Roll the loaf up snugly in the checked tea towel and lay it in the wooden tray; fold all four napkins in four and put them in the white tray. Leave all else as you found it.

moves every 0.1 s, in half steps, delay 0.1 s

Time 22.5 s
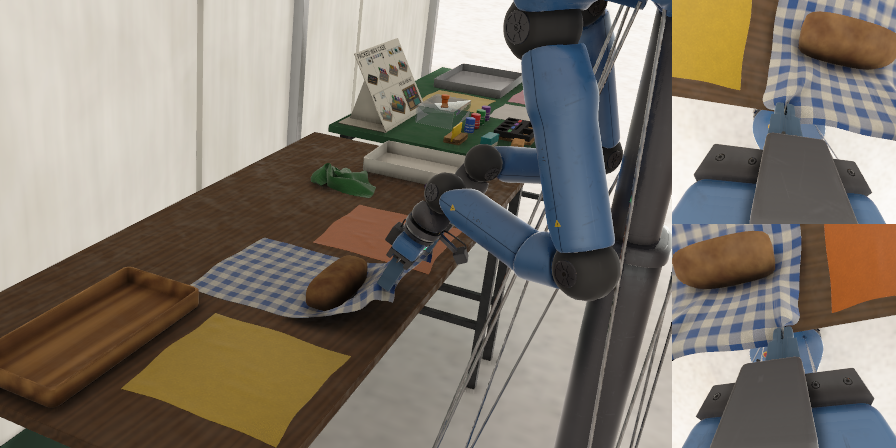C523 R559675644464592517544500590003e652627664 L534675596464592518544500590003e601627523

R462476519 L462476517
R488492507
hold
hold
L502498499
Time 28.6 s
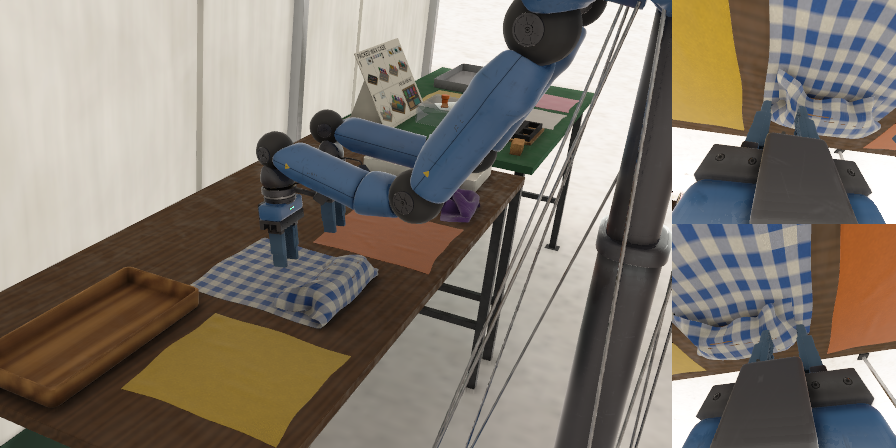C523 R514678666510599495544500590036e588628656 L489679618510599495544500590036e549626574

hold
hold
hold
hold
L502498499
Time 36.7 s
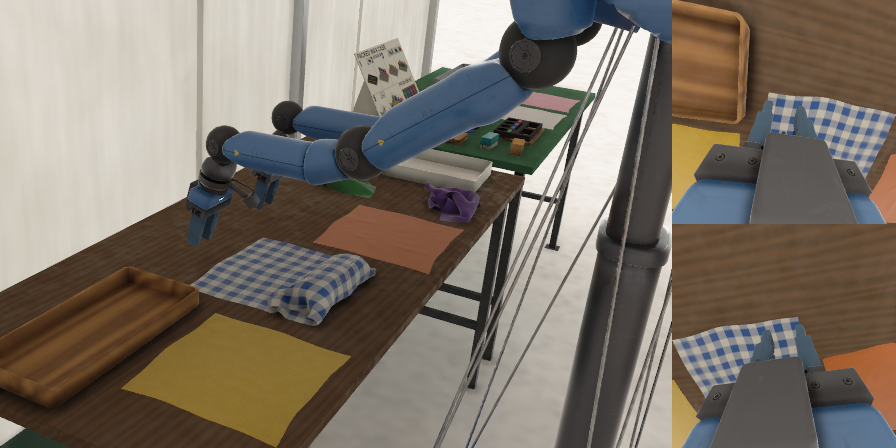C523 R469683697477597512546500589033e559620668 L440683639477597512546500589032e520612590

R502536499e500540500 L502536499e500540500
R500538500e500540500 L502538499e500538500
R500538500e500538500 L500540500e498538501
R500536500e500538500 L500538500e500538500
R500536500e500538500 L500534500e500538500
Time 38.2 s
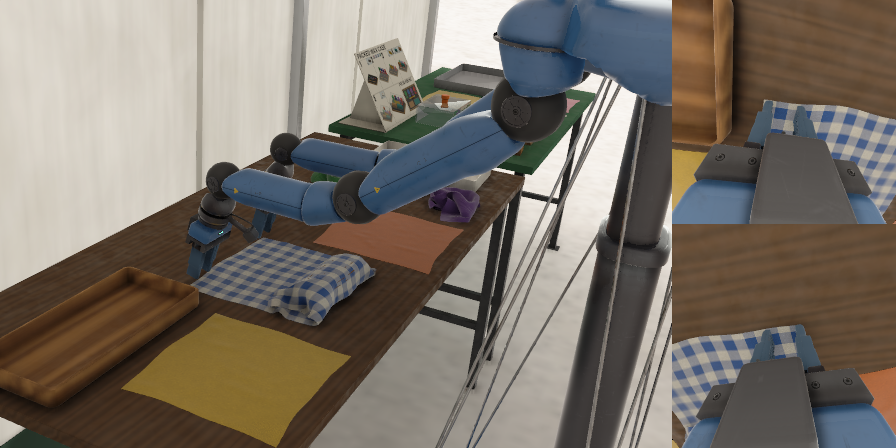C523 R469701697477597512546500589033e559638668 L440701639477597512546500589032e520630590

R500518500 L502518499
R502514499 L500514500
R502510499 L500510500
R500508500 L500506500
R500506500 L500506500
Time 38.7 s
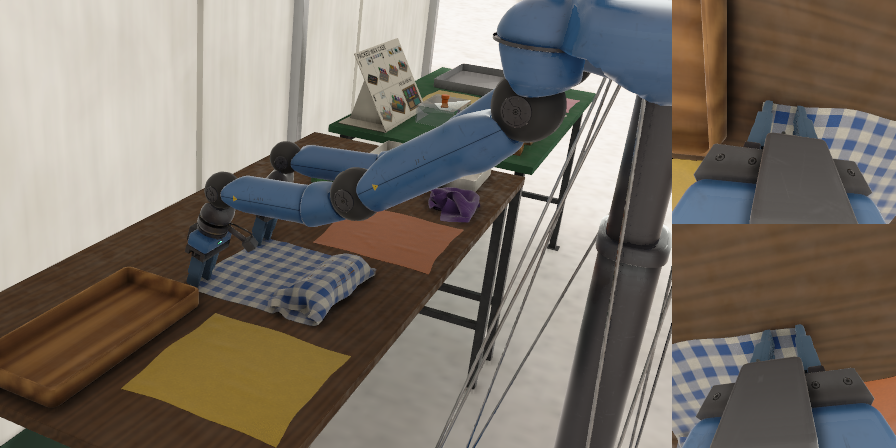C523 R469705697477597512546500589033e559637668 L440705639477597512546500589032e519629590

R500506500500500500497
R500506500500500500490 L500506500499500498490
R499506498 L501506502499500498490
R499506496499498498490 L502506503500502500490
R498506494499498498490 L504506505
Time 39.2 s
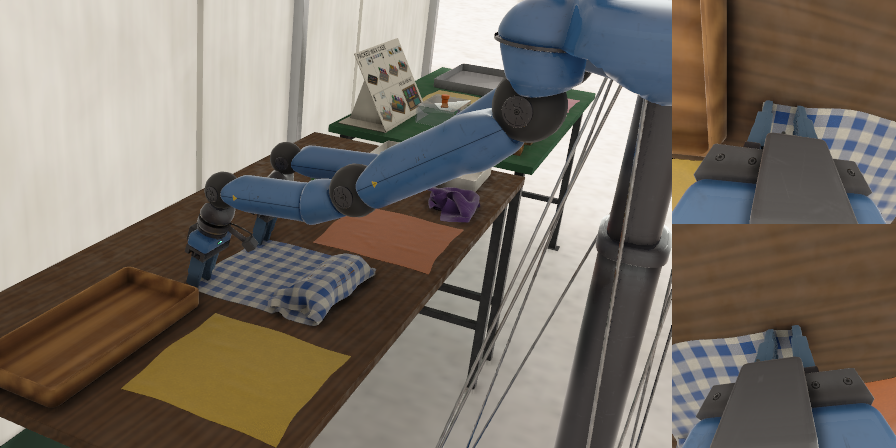C523 R468705696476596512546500589020e558637668 L440705639477597512546500589032e518628591

R498506494500500500490 L504506505
R499506496500500500495 L502506503502500499490
R499506496499500498495 L504506505502500499490
R499506496 L504506505499500498494
R499506496 L502506503499500498494
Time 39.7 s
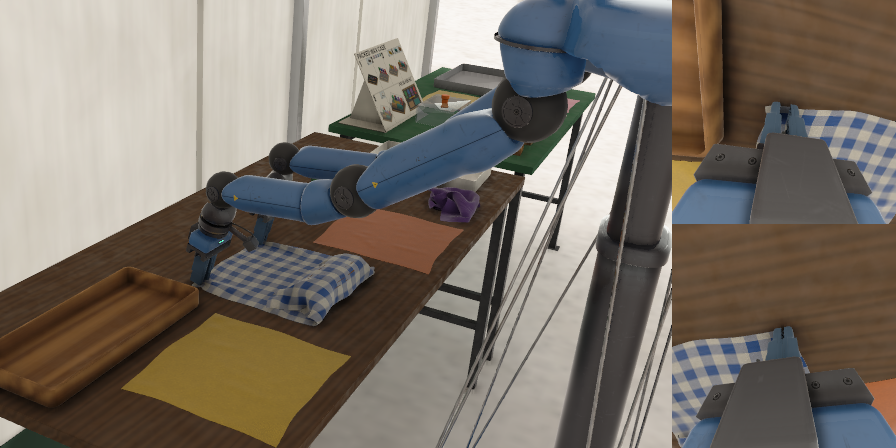C523 R468705695477597512545500589003e557636668 L441705640477597513546499589006e518627591

L502506499500498500495
L502506499
hold
hold
hold
R504488499501500502500 L505488496501500502500
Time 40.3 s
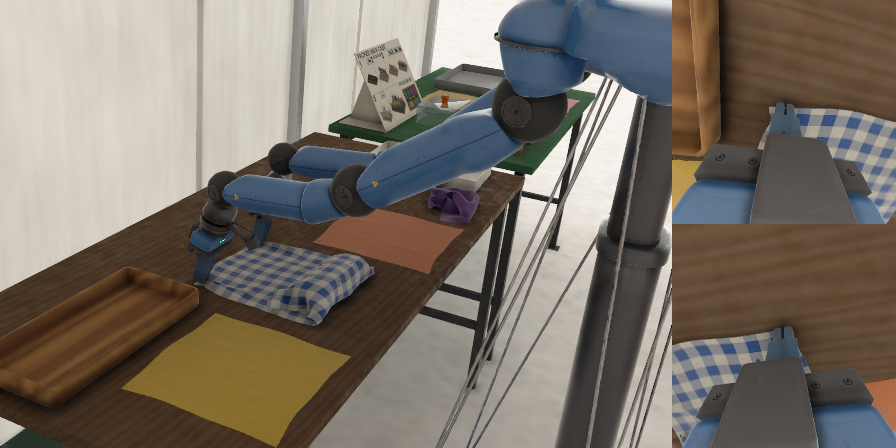C523 R468705695477597512545500589003e557636668 L441705641477596512546500589001e519628591

R510468497504500505500 L508468494501500504500
R514452495505500506500 L514452492502500506500
R521446491503500508500 L520446490503500508500
R529440488505502509500 L526442485505500509500
R533436484506502511500 L531436481506500511500
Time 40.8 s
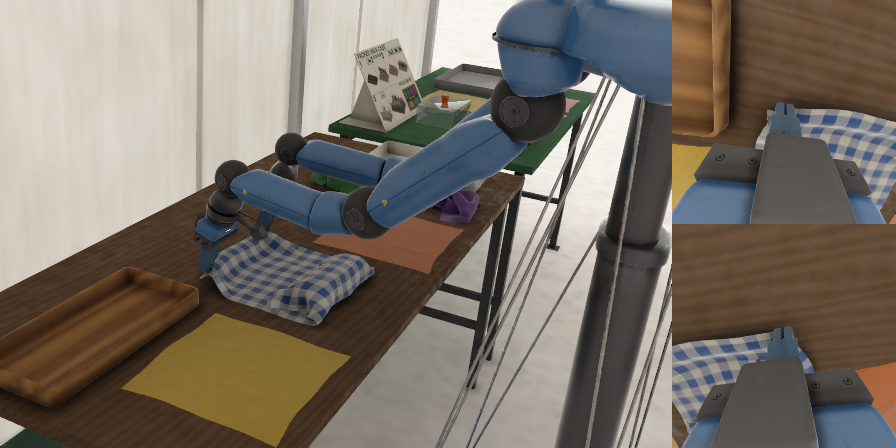C523 R471694693471595514545500589003e567645664 L444694639472595515546500589001e529640585

R542432480507500512500 L540430477505500514500
R549430475507500512500 L549428472505500514500
R555432473507500512500 L555432470507500512500
R558438473508500514500 L557438469508500514500
R559446472508500514500 L558446470507500515500
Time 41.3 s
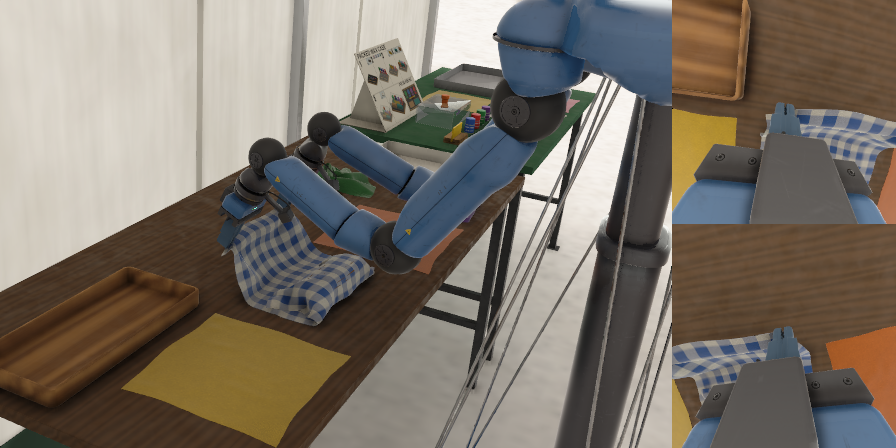C523 R484675686460589520545500589003e581655659 L457675633461589522546499589001e543652577

R561452471508502514500 L560452469507498515500
R562458469509502515500 L561458468507498515500
R565462467509500515500 L564462465508500517500
R570466466509500515500 L569466462508500517500
R567472466508500514500 L567472463507500515500
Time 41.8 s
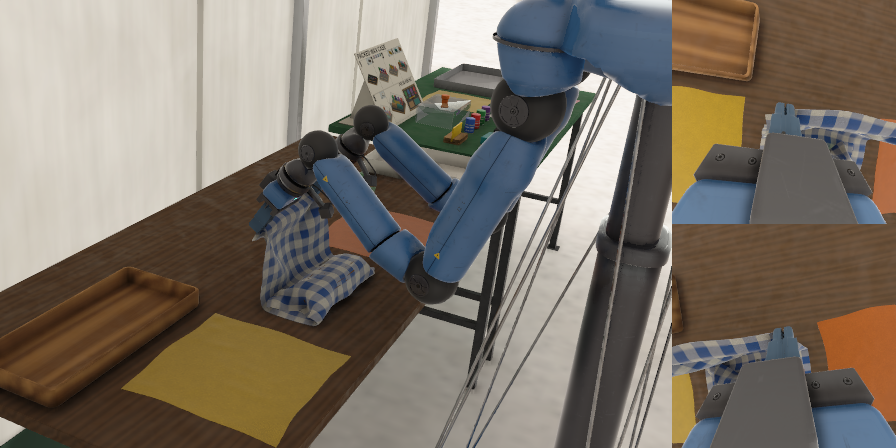C523 R502663678447580527545500589003e600661653 L475663624448581528546499589001e561661566

R542484480505500509500 L543484477505500509500
R514496495
L496502501
hold
hold
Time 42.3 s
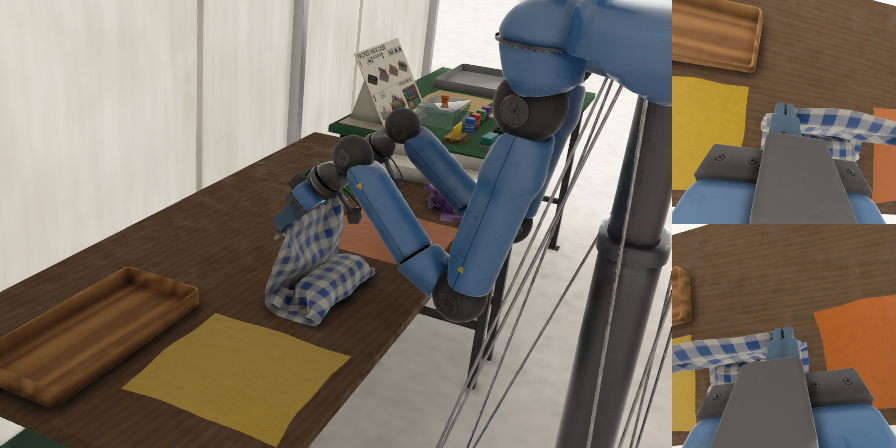C523 R509660674442576529545500589003e607663652 L482660620443577530546499589001e566662562

hold
hold
hold
hold
hold
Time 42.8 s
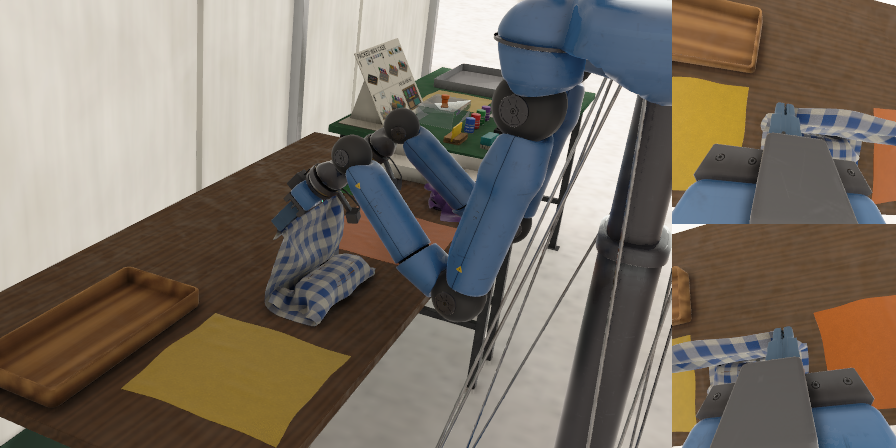C523 R509660674442576529545500589003e607663652 L482660620443577530546499589001e566662562

hold
hold
R537502482504502505500 L535500480502498506500
R571504465506502508500 L572502462503498510500
R584504458506500511500 L584504455504500512500
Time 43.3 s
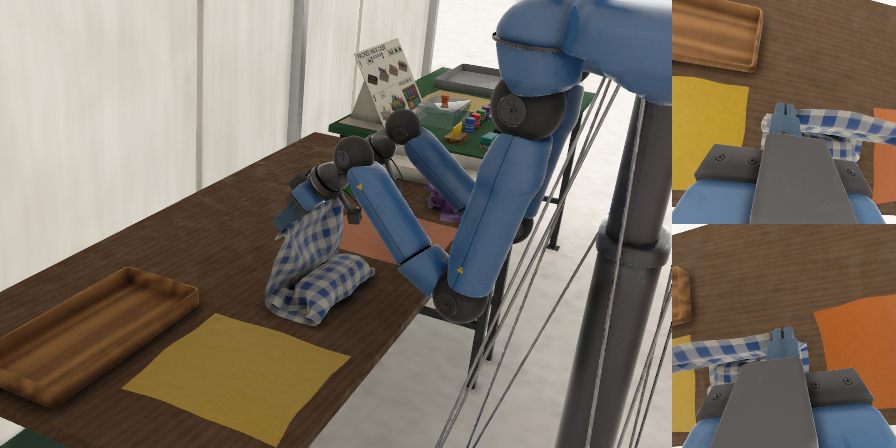C523 R514660671441575530546500589003e616664651 L487660618442575531546499589001e574663556

R581504460506500511500 L579504459506500511500
R571510465506500511500 L570510463506500511500
R562516469506500511500 L561516468505500509500
R556524472 L555524470502500506500
R555530473 L554530471
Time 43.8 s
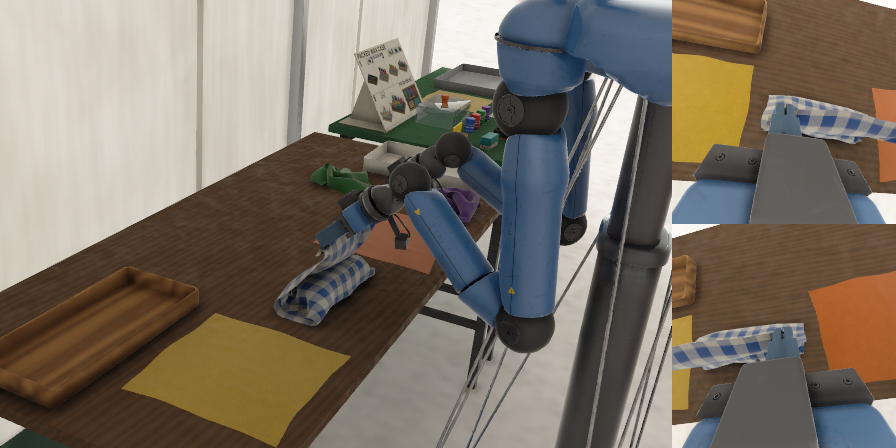C523 R534663661434567534546500589003e644661657 L507663607435568534546500589001e595661534

R552540475 L552540472
R547550476 L548548473
R541554478 L540554477
R535556483 L534556481
R527558486500500497500 L526556485499500498500
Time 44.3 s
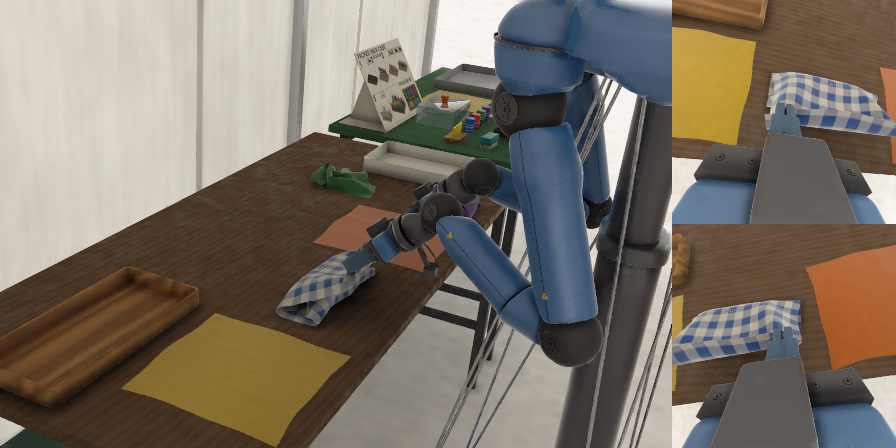C523 R547674655434567534546500589003e656654669 L520674601434567534546500589001e604653516

R523556490498500494500 L521556488496500495500
R518558491497500492500 L517558489495500494500
R514556495498500494500 L514556492498500494500
R509536498499500496500 L506536495
L503514498499498498500
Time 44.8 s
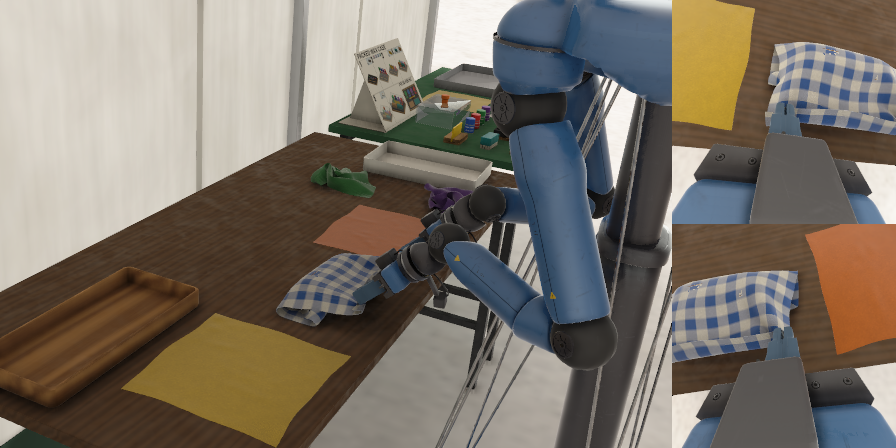C523 R552689652437570533545500589003e658653673 L525689598437570534547499589001e605650511

hold
hold
L499500498
R502504499 L500502497
R508512497498502497500 L506512495498500497500
R514522495498502494500 L512520493496500495500
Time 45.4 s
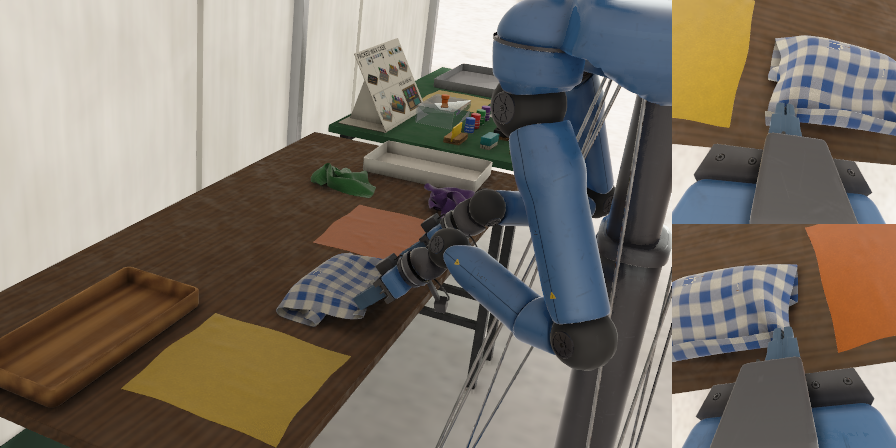C523 R552690652437571532545500589003e658653673 L526690598438571533546499589001e605650511

R514526495497500492500 L512524493495500494500
R508526497497500492500 L508526494495500494500
R501526502497500492500 L500526497495500494500
R495526504497500492500 L496526501495500491500
R492524506495500491500 L490524503495500491500
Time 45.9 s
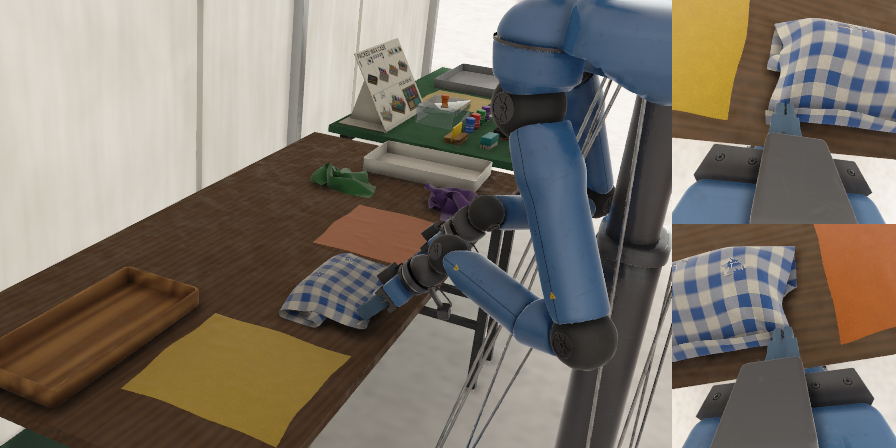C523 R554696651442575530546500589003e658653671 L527696597442575531546500589001e605651513

R488524507497500490500 L486524505494500492500
R485522509497500490500 L483520508494500492500
R483518511495500491500 L481516508495500491500
R480512510497500492500 L479512509495500491500
R481510512497500492500 L479512509494498492500
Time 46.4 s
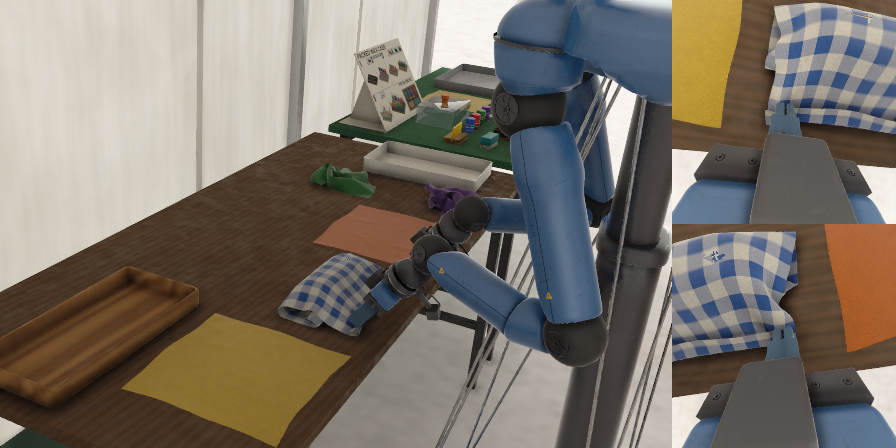C523 R550701653448581526545500589003e656656663 L523701599448581528546499589001e604655523

R489508509 L486508505
R495504504
hold
hold
hold
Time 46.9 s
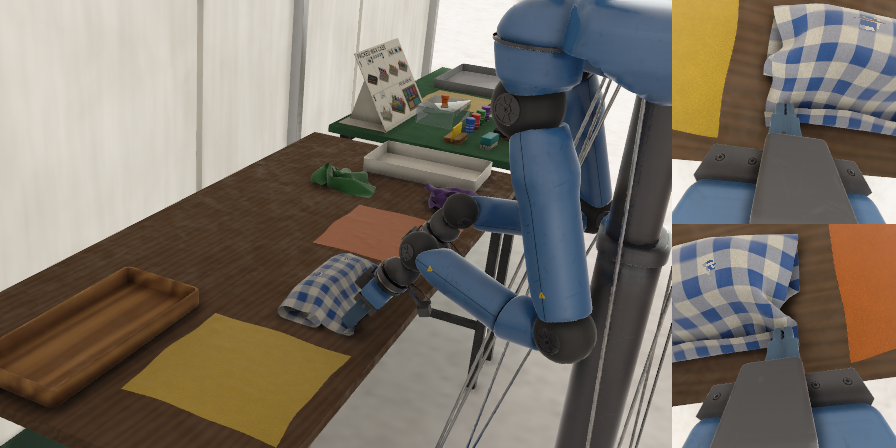C523 R547702654450583525545500589003e654657660 L521702601450583526546500589001e602657525

R501502502500500497515 L499502498500500500517
hold
hold
hold
R499500498500500500518 L501500502500500500518
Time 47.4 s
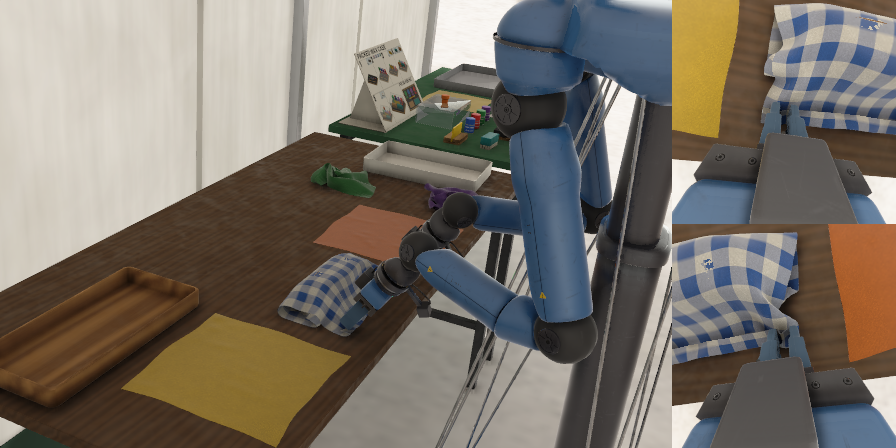C523 R548702655451583525545500589018e654657660 L521702600450583526546500589018e603657525

R499500498
L500500500
hold
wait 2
R502498499 L502498499
R506492498 L506490498
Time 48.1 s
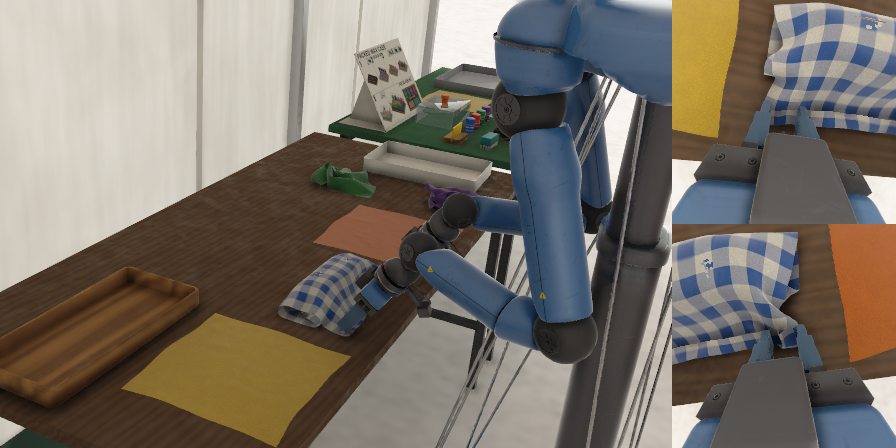C523 R548702654451583525545500589036e654657660 L521702600450583526546500589036e603657525

R512482496 L512482496
R515472493 L515472493
R516466495 L514464495499500498510
R511462504 L509464498496500495500
R505462514 L504464502495500491520
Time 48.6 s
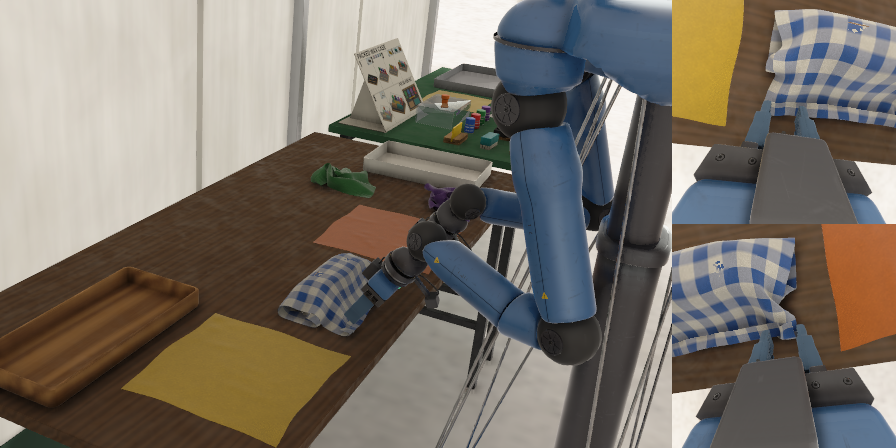C523 R551694654450583525545500589036e656656662 L524694599452584525546500589036e603656523

R507462525 L501462504493500488500
R508460537 L499462508493500488518
R508458547 L497460512493500488500
R506458551501502502500 L495460514494500489500
R505474532 L496474508497500492500
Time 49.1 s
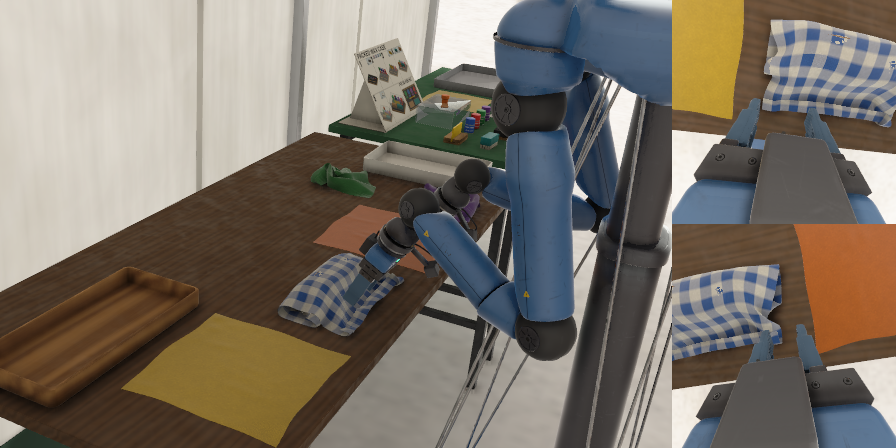C523 R553683664450583525546500589036e659655653 L524683602461590520546500589066e595661534

R501490512
hold
hold
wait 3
R502500499 L501498502
hold
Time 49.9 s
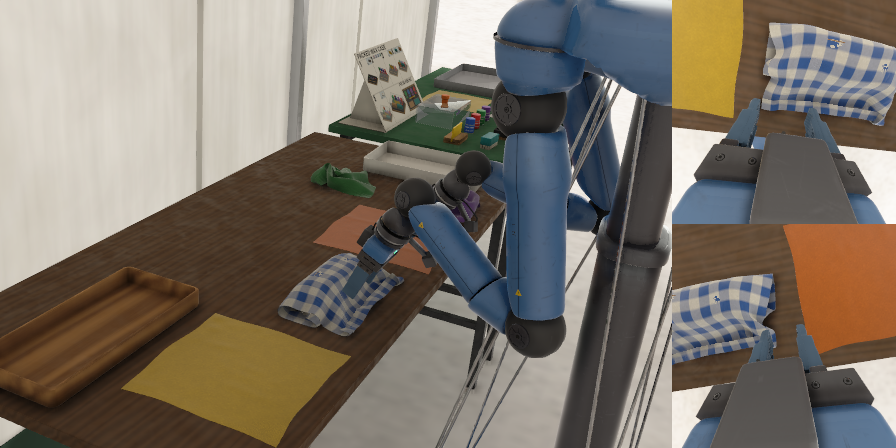C523 R553682666450583526546500589036e660655652 L524682602463591520546500589066e594661535

hold
L500500500
hold
R499498506 L498500507498506501506
R500498513499500498500 L492502522496518501500
R501498517 L487502533493528501511
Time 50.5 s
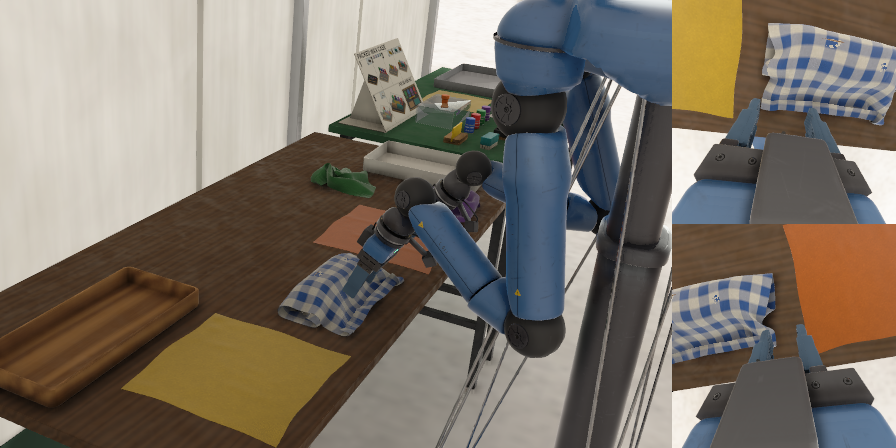C523 R553682666450583526546500589036e659655651 L523682603463591520549501587066e592662537

R500498520499498498500 L487502535493530501500
R500498520 L489502534493528501506
R502498519500500497500 L490502533494528502500
R502498519 L492504532494530502506
R499498518499500498500 L490504530493530501500
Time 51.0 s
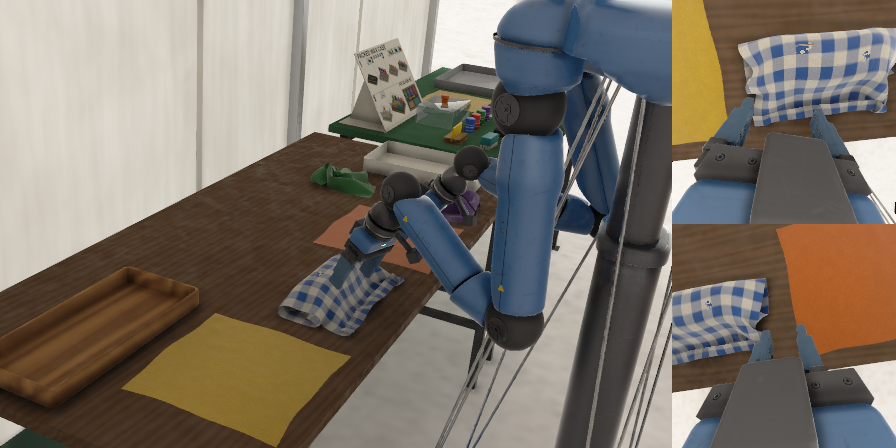C523 R554681672452584525545499589036e657656645 L520683613468592524571507570088e585663545

R499498518 L490502530493528501505
R499498518499500498500 L492502529493528501500
R500498520 L492504529496530501500
R502498519499500498500 L492504529498534501500
R502498519 L494504528499536498500
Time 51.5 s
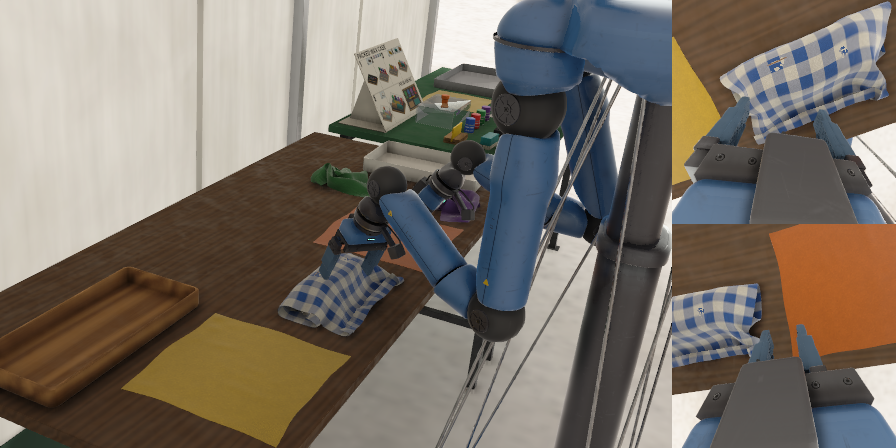C523 R554681677453585524545500589036e653657641 L518685621475593526588511546094e579664552

R499498518500498497500 L495502526500534497500
R499498518 L495502526502534499500
R500498520499500498500 L494504528500536500500
R502498519 L495504526500536500500
R501498517499500498500 L496504524499536498500
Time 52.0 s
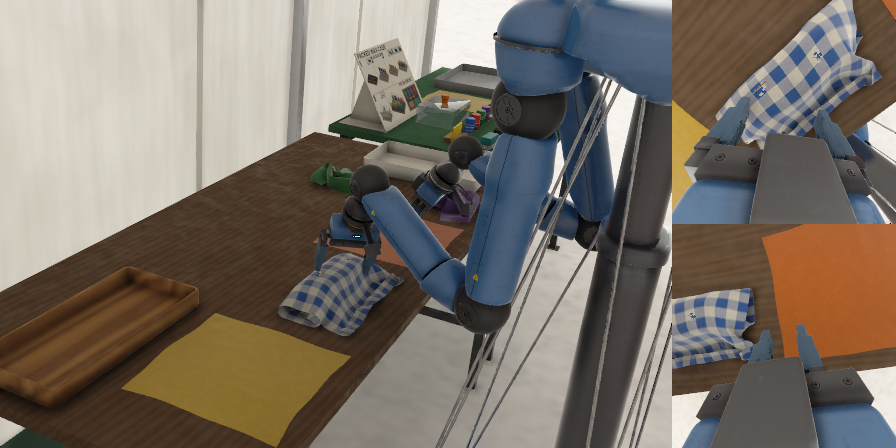C523 R554680682454586523544500590036e649658638 L516686629486593533599510513094e574663557

R500498520 L496504524499536498500
R500498520 L496504524502536499500
R501498514499500498500 L497504522502534499500
L497504522499534498500
L496504521499536498500
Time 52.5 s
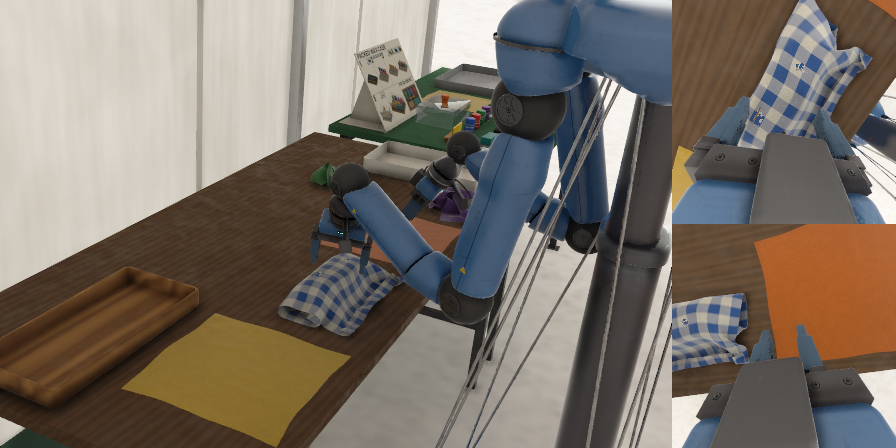C523 R554680687455587522544500590036e645659638 L515687635499594535597509479094e567662564

L498506520500536500500
L498504514500526500500
L499500506500512500500
hold
hold
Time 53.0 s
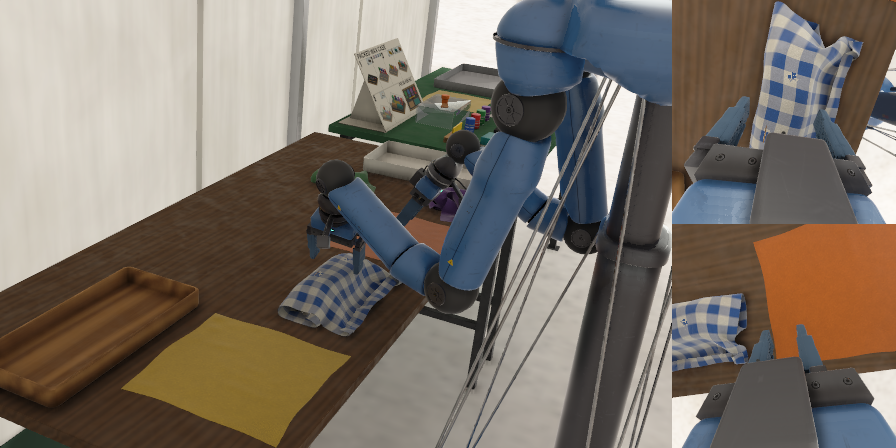C523 R554680687455587522544500590036e645659638 L514688639508594534590508457094e563661567

hold
hold
L500516500493502498500
L500530500485504497500
L500532500482504496500
L502530499483502498500
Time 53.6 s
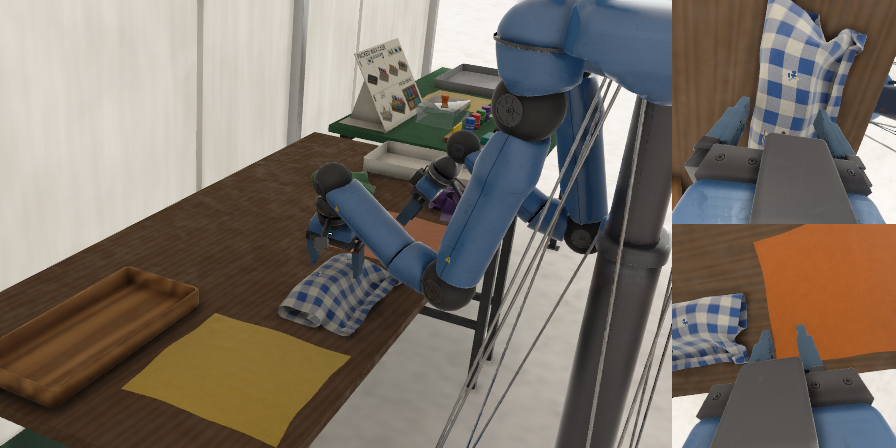C523 R554680687455587522544500590036e645659638 L514693639511596525589502454094e562660570

L502528499482500503500
L500526497481500508500
L498524497482500509500
L498522497483500511500
L499520498483500511500
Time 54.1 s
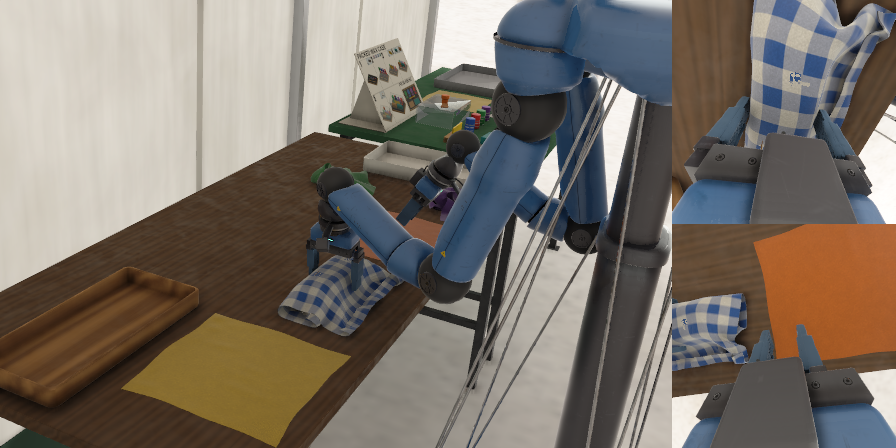C523 R554680687455587522544500590036e645659638 L514700638505600508589500454094e561659573

L498518497482500509500
L499510498489500506500
L502502499497500502500
L502500499
hold
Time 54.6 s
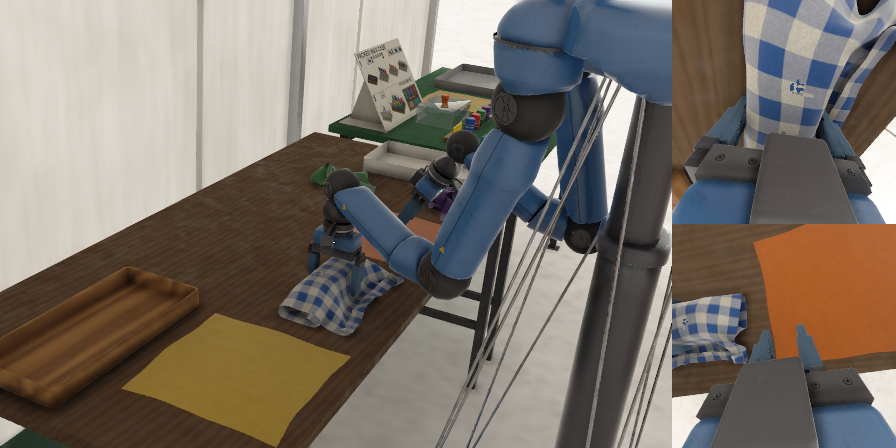C523 R554680687455587522544500590036e645659638 L514703638500600500589500454094e561659575

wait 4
L500498500500500500497
hold
hold
L500500500
L500500500500500500497
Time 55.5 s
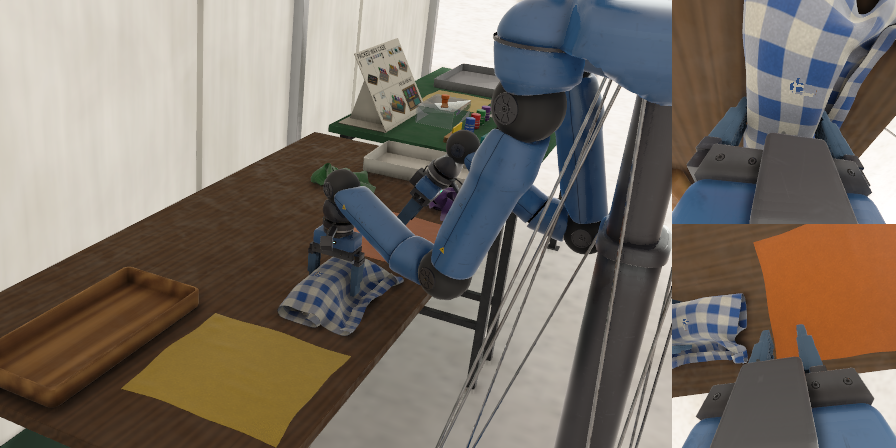C523 R554680687455587522544500590036e645659638 L514703638500600500589500454091e561659575

hold
L500500500500500500497
hold
L500500500500500500497
hold
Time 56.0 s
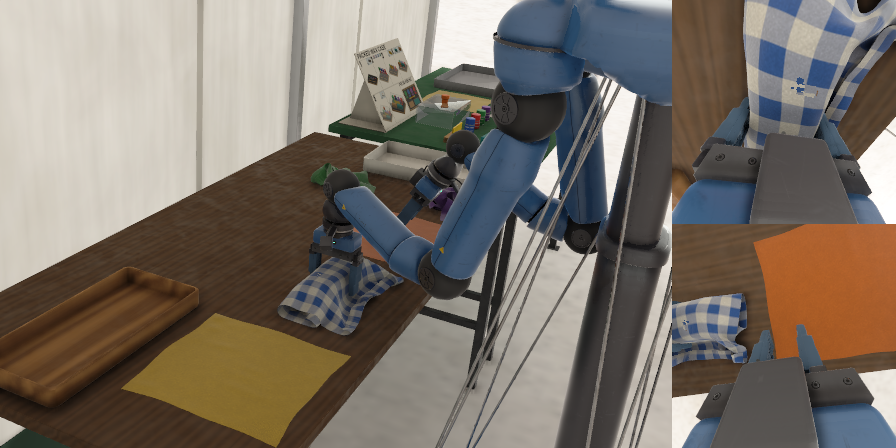C523 R554680687455587522544500590036e645659638 L514703638500600500589500454082e561659576

R500500500 L502500499500500500497
hold
L502500499500500500497
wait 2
L498484501502500503500
L497470502503500508500
L492462503503500508500
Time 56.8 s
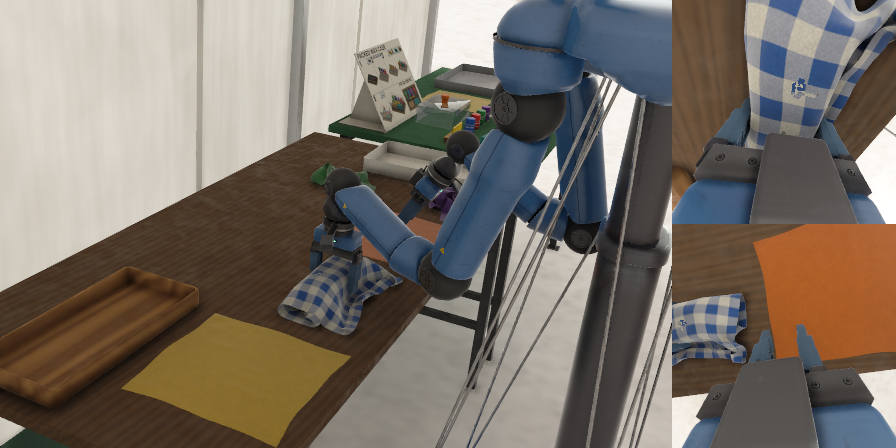C523 R554680687455587522544500590036e645659638 L513700638497600501589503454081e562659575

L491456502503500508500
L490456503505500509500
L488458504505500509500
L479456506505500509500
L469452506505498509500
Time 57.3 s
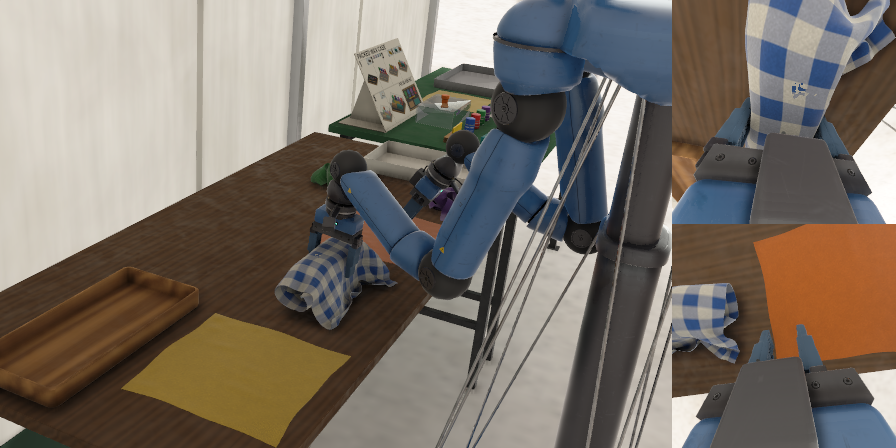C523 R554680687455587522544500590036e645659638 L510689639489599505588512454081e561658576

L458450505505498509500
L446450506506500511500
L435452505506500511500
L431456503506498511500
L430462501506498511500
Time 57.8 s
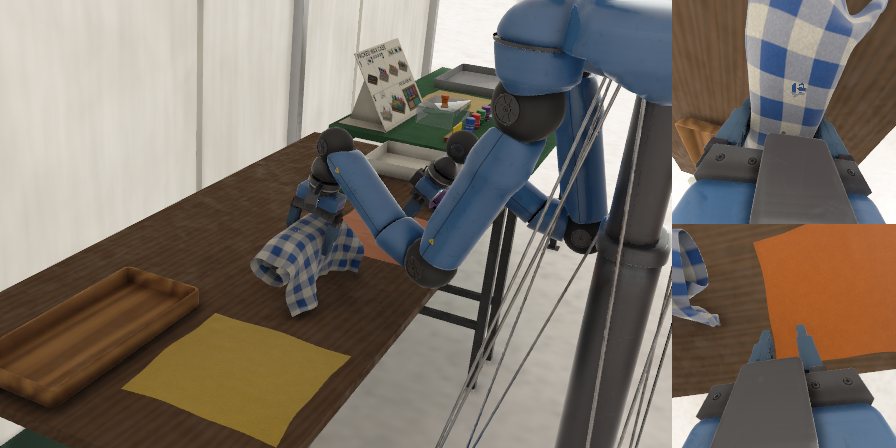C523 R554680687455587522544500590036e645659638 L494677640480597510587522457081e553655581

L432470500505500509500
L432480497502500506500
L433486491
L431490485
L428490482
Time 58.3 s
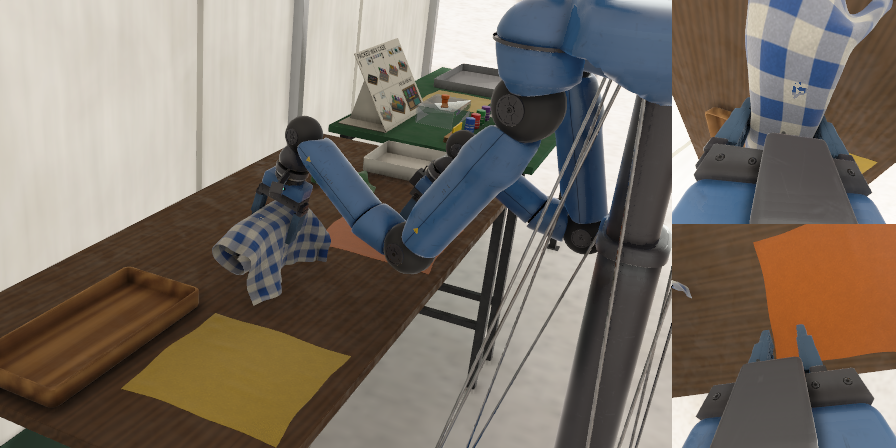C523 R554680687455587522544500590036e645659638 L474672639476596512586527457081e543650584

L424490478501498502500
L421490473
L419490467
L415490465
L412492462
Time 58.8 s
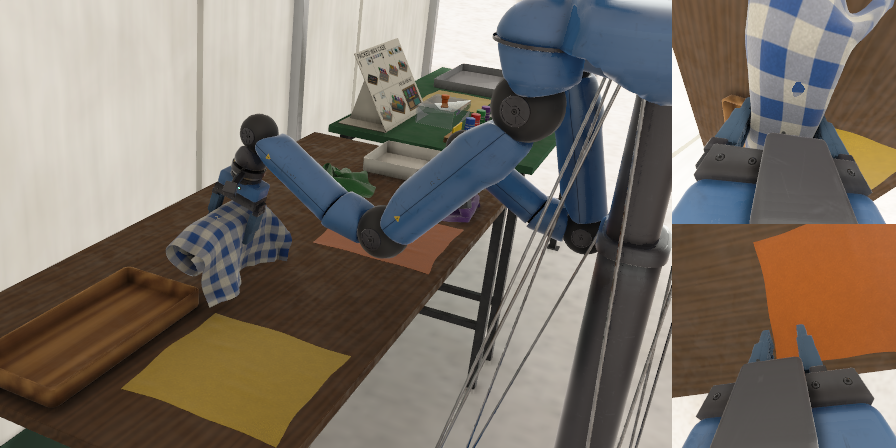C523 R554680687455587522544500590036e645659638 L452671631476596512587527458081e530642583

L410494459
L407494455
L413492456500498500500
L448494472
L484494492
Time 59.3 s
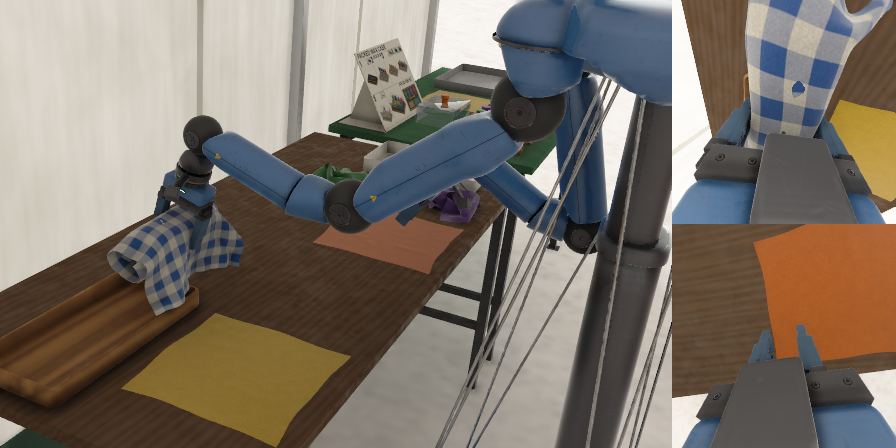C523 R553680687455587522544500590036e645659638 L429671620476596512587527459081e515630581

hold
hold
hold
hold
L502496499
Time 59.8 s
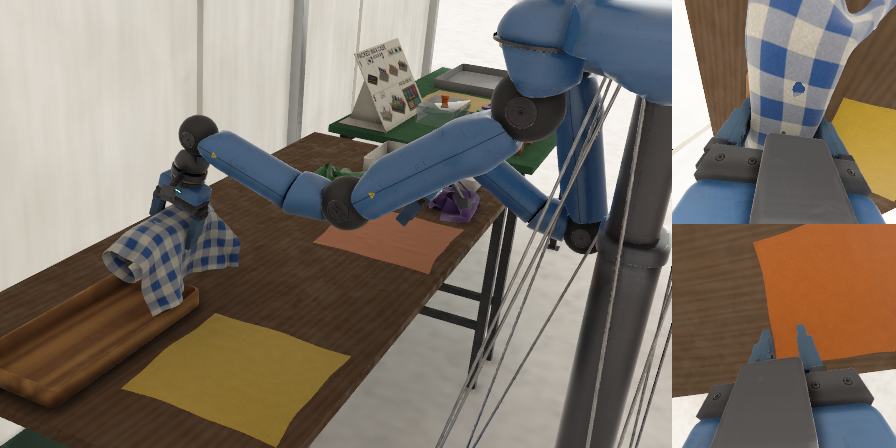C523 R554680687455587522544500590036e645659638 L429670620476596512587527459081e515630581

hold
hold
hold
hold
hold
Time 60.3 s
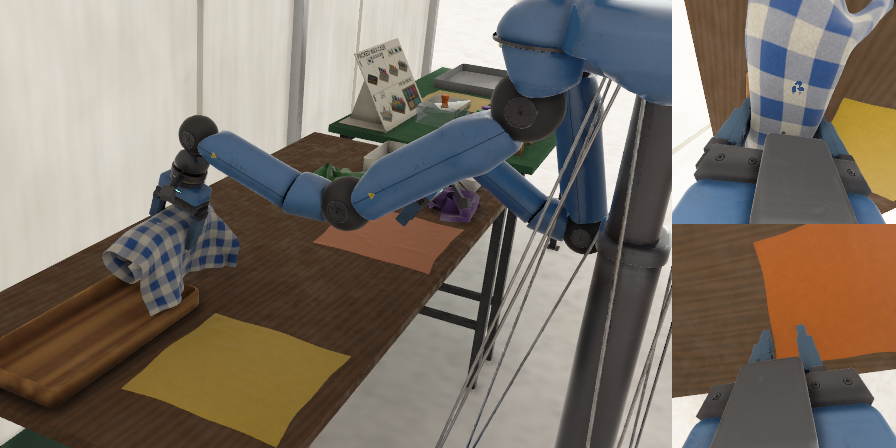C523 R554680687455587522544500590036e645659638 L429670620476596512587527459081e515630581

hold
hold
hold
hold
hold
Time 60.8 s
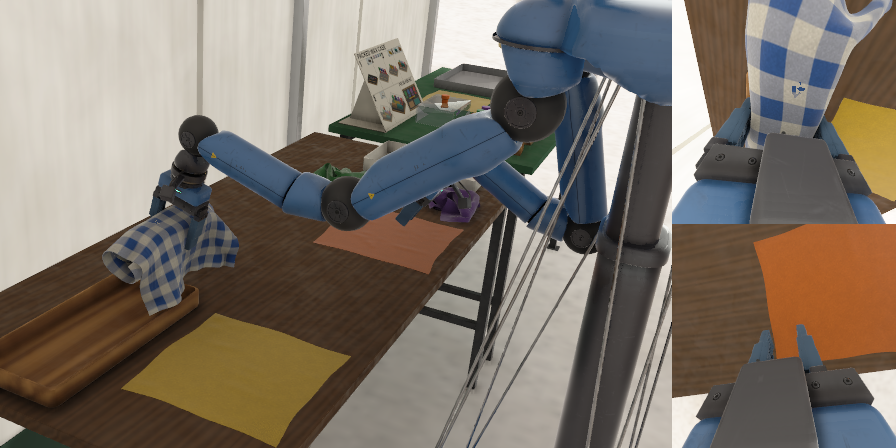C523 R554680687455587522544500590036e645659638 L429670620476596512587527459081e515630581

hold
hold
hold
hold
hold
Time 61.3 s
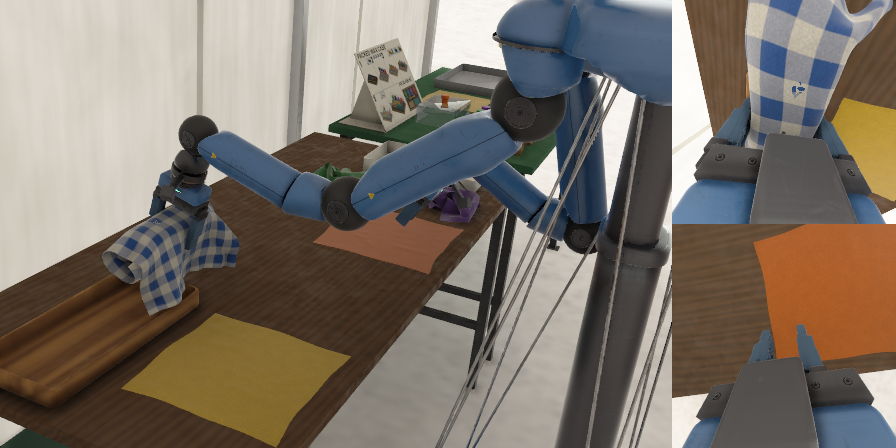C523 R554680687455587522544500590036e645659638 L429670620476596512587527459081e515630581

hold
B500501500
B501502500
B501503500
L502496499 B502504500
B503505500
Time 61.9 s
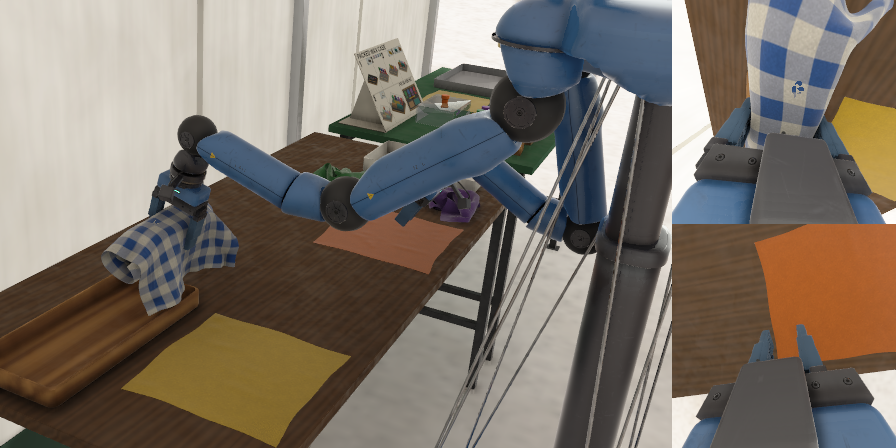C523 R553680686455587522544500590036e644659637 L429670619476596512587527459081e514630580

B503506500
B503507500
B503508500
B504508500
B504509500
